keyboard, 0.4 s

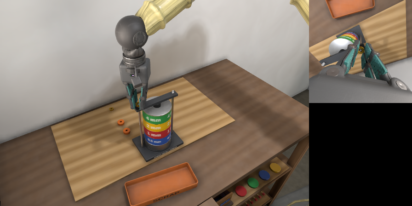R -66 484 573, 0 100 0, -98 0 17, 17. Base. Camera 748, -2 65 76, 100 3 0

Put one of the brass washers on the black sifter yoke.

> f3 w1 x8
